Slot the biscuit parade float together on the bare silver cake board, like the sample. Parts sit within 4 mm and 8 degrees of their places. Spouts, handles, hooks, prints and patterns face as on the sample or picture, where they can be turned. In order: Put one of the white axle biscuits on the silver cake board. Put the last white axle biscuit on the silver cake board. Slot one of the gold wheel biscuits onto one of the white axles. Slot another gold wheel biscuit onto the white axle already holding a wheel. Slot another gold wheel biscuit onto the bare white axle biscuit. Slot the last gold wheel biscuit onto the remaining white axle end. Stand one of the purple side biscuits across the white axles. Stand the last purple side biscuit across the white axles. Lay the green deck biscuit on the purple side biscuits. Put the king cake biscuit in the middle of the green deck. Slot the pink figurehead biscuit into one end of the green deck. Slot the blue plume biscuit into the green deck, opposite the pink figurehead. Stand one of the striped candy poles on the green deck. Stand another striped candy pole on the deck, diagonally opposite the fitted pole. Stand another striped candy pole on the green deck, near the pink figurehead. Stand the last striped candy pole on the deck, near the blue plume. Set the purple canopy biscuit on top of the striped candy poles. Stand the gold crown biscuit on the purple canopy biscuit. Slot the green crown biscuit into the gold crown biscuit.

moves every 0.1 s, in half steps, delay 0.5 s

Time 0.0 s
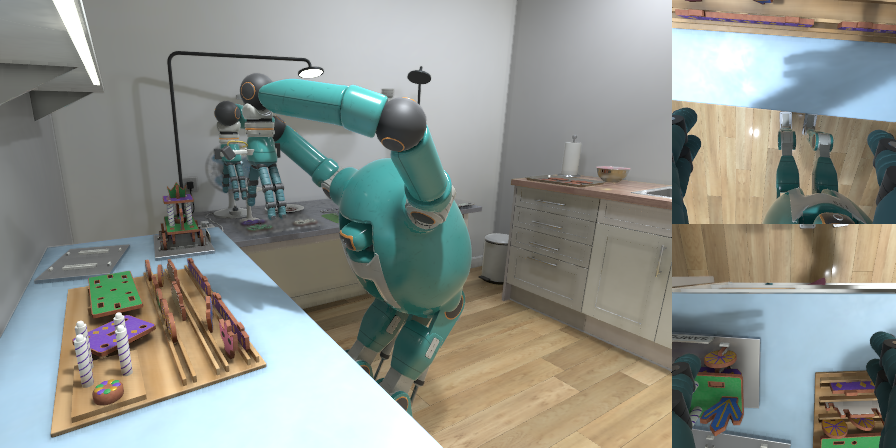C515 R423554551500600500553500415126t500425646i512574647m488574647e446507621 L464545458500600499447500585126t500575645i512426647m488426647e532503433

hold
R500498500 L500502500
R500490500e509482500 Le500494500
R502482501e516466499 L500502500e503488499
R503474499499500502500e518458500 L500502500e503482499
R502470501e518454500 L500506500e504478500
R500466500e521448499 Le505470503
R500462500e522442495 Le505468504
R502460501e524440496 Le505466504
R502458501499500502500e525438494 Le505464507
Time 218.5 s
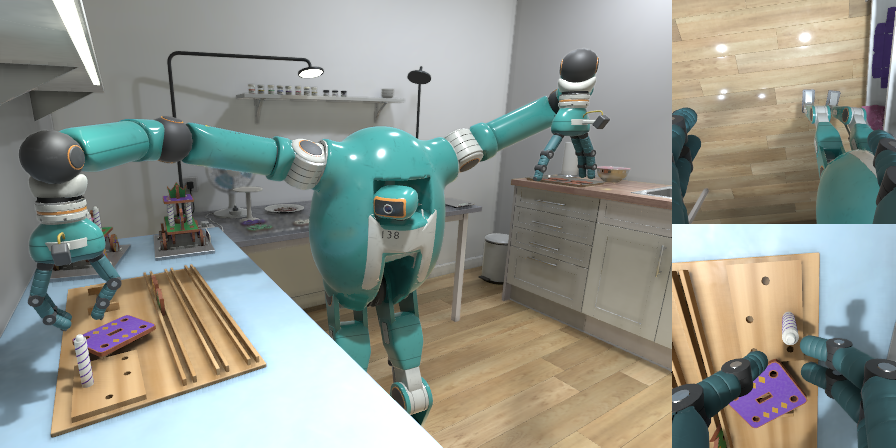C515 R407572384500600500413500451025t500479645i512520646m488521646e416511458 L636530478500600500405500468126t500575645i512426647m488426647e667489545

R500512500500498500500
R499524498
R499532498
R500534500
R500530500
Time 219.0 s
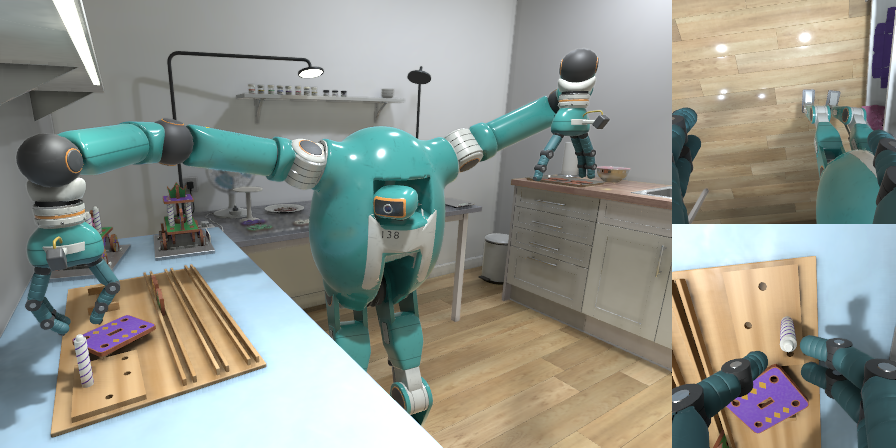C515 R407573383500600500412500453025t500479645i512520646m488521646e417512456 L636530479500600500405500468126t500575645i512426647m488426647e667489545

R500524500
R500514500
hold
hold
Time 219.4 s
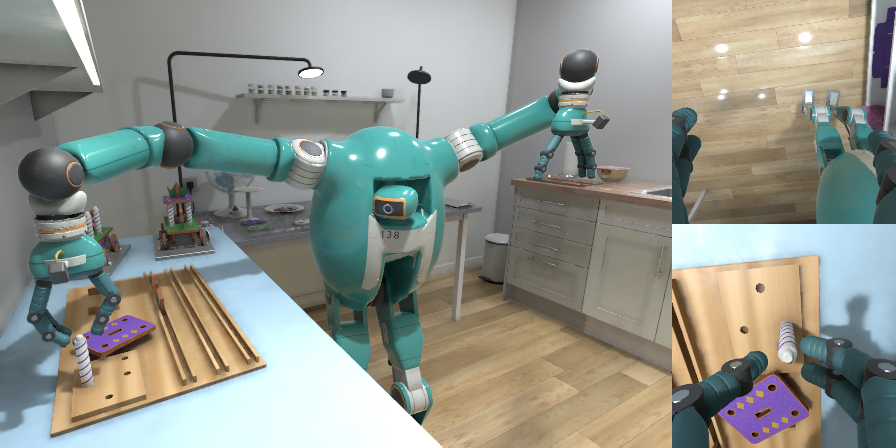C515 R407578382500600500412501452025t500479645i512520646m488521646e417513456 L636530479500600500405500468126t500575645i512426647m488426647e667489545

hold
Rt500505500i500496500m500496500
hold
Ri500496500
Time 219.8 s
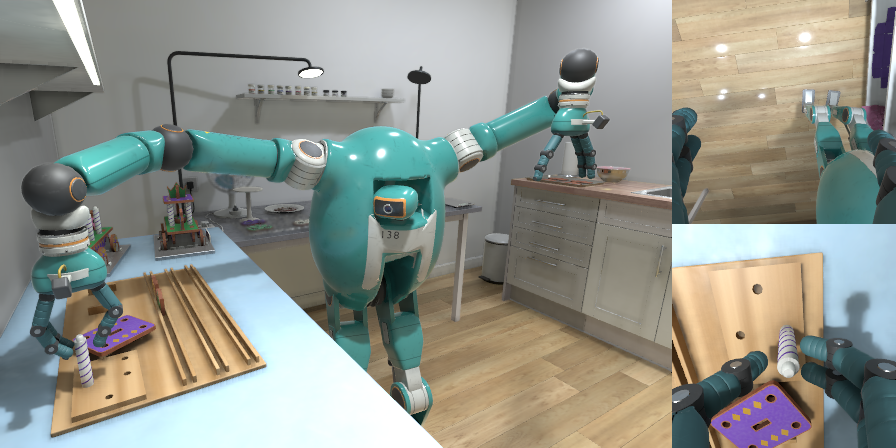C515 R407583382500600500412500452025t500479645i512520646m488521646e417515455 L636530479500600500405500468126t500575645i512426647m488426647e667489545

Rt500505500i500496500m500496500
Rt500505500i500496500
Ri500496500m500496500
Rt500505500i500496500m500496500
Rt500505500i500496500
Rt500499500i500495500m500501500
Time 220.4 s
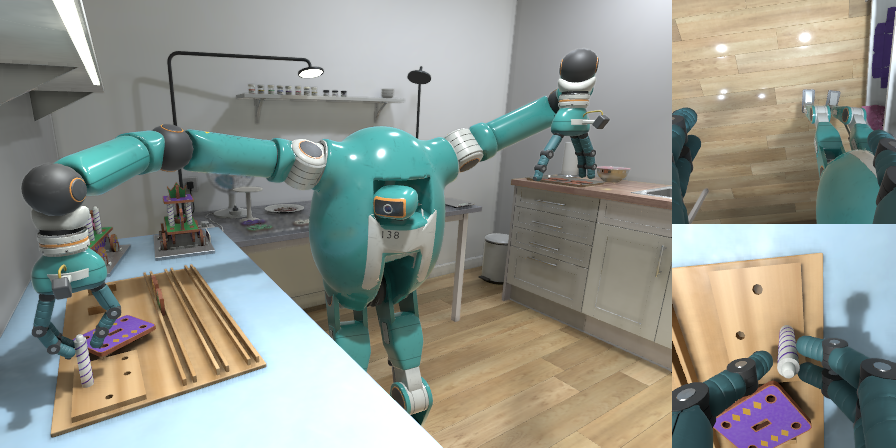C515 R407583382500600500412500452017t500483645i512517646m488517646e417515455 L636530479500600500405500468126t500575645i512426647m488426647e667489545

Rt500502498i500498499m500499499
Rt500504498i500498499m500497499
Ri500500499m500498499
Rt500504499i500499499m500498500
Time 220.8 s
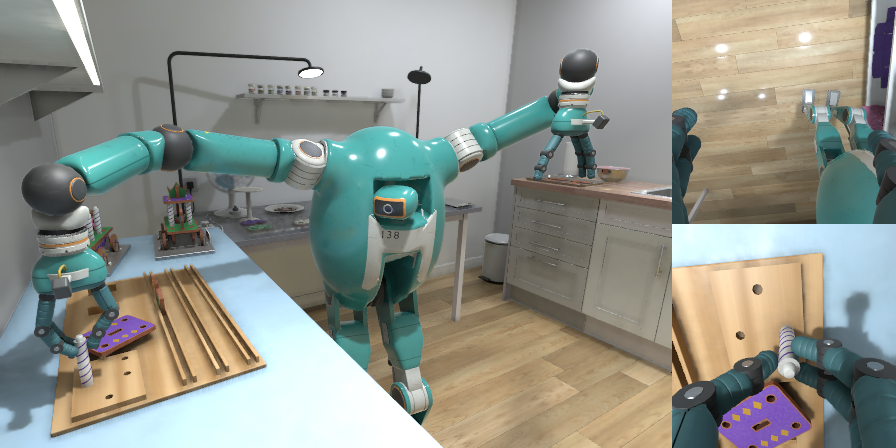C515 R407583382500600500412500452009t500488645i512513646m488514646e417515455 L636530479500600500405500468126t500575645i512426647m488426647e667489545

Rt500503499i500498499
hold
hold
R503484501
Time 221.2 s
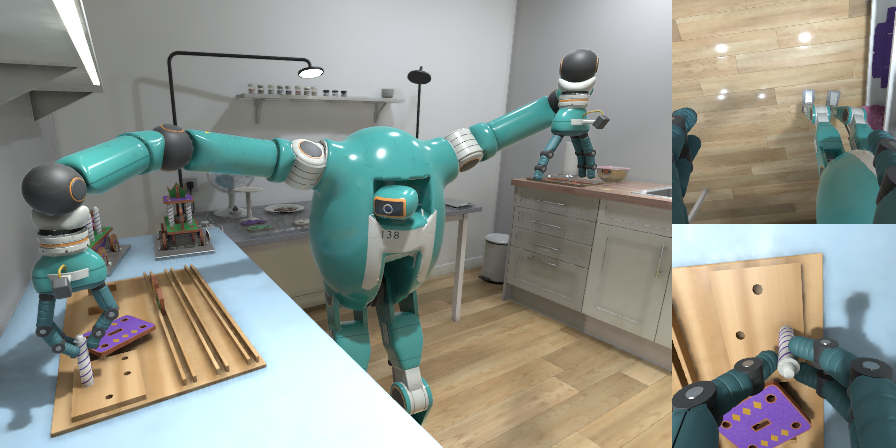C515 R407583382500600500412500452007t500488645i512512647m488514646e417515455 L636530479500600500405500468126t500575645i512426647m488426647e667489545

R509466504
R531462518
R554466531
R568472537i500497499m500497499
